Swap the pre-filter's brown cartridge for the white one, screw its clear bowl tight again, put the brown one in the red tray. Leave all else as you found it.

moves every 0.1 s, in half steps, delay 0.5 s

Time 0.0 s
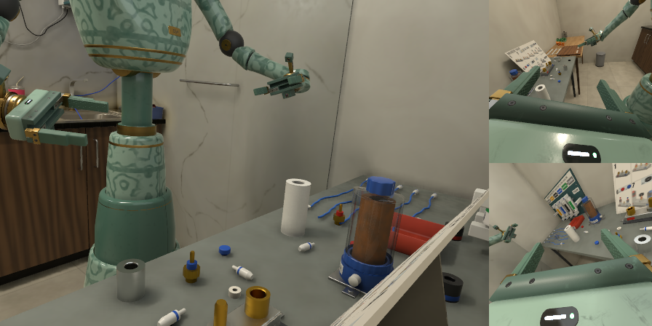C513 R436524408600506508505539408110e362468451 L523502514451511414421535550110e486468583

hold
B501499500
B505496500
R500500500 B510493500
B514489499
B518486499
B523483499
B526481499
B529478499
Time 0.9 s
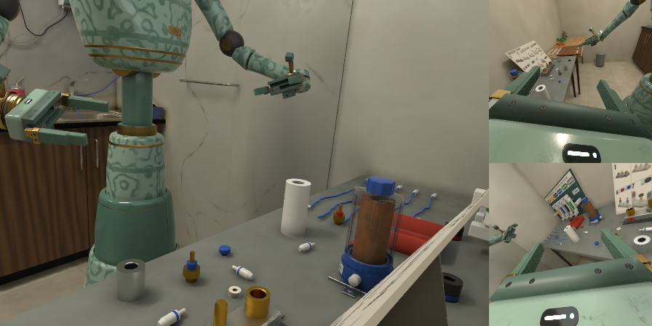C513 R436523407600506508505539408110e362468450 L523502514451511414421535550110e487468583

B531476499
B533475499
B535474498
B535473498
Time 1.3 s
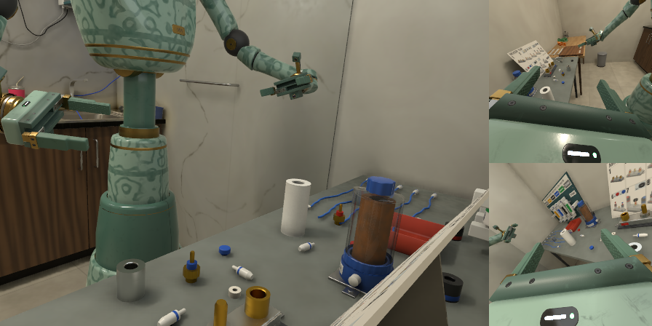C513 R442523396600506507504539408110e368468438 L529502502451511414421535550110e493467571

B535474499
B533475499
B531476499
B528478499
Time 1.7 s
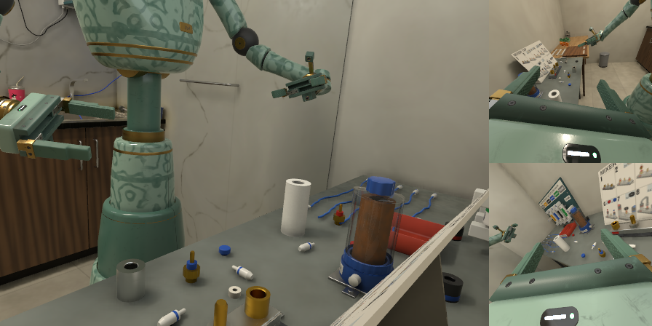C513 R449524380600506507504539408110e376468423 L537502486450511414421535550110e502467555

L497498503 B526481499
B522483499
B518486499
B514490499
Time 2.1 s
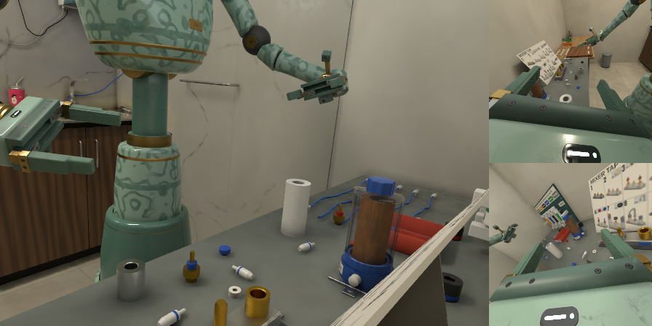C513 R457524366600506507504539408110e382468411 L545502472450511414421535551110e508467543

B510493500
hold
hold
hold
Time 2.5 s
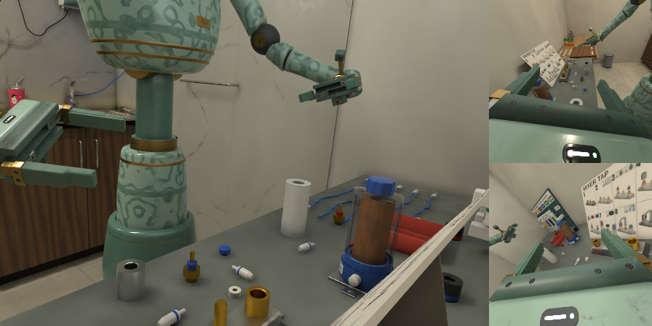C513 R463524353600506506503539408110e389468397 L551502459450511414421535551110e516468528

hold
hold
hold
hold
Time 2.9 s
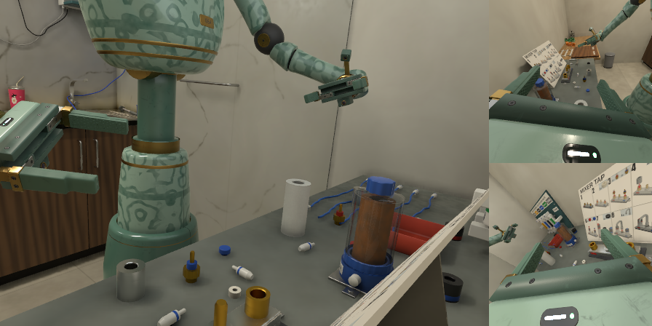C513 R464524350600506506503539408110e391468394 L553502456450511414421535551110e517468526

hold
Re492504502 Le497510503
R500498500e487508506 L500498500e494518508
Re484512508 Le493522511
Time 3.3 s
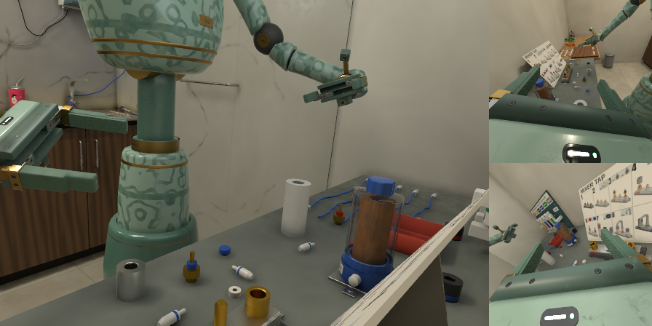C513 R464524351600506506503539408110e391468395 L553502456450511414421535551110e517468526

Re482514508 Le493524511
Re480516509 Le493530511
Re478518509 Le493532511
Re476520510 L500498500e494536513
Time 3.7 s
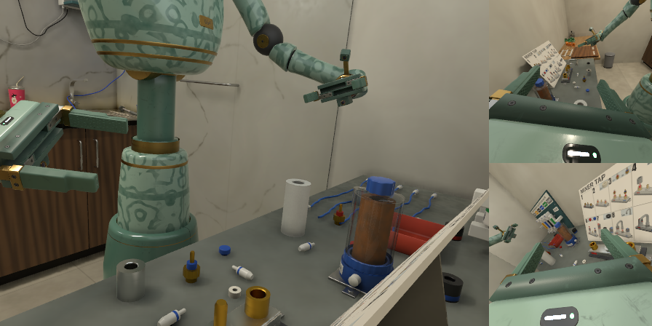C513 R464524351600506506503539408110e390468395 L552502456450511414421535551110e517468526

Re475522508 Le494538513
R500498500e473524509 Le496542514
Re475524508 Le496542514
Re475526508 Le498542513
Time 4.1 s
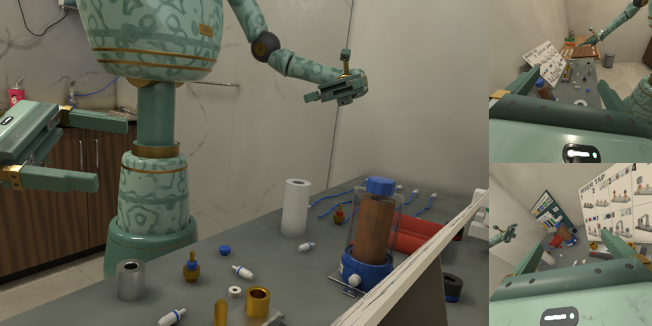C513 R464524351600507506503539408110e387471396 L553502456450511414421535551110e516473528

Re477526507 Le500542513
Re477526506 Le502542512
R500498500e478526505 Le502542512
Re480526504 Le504542511
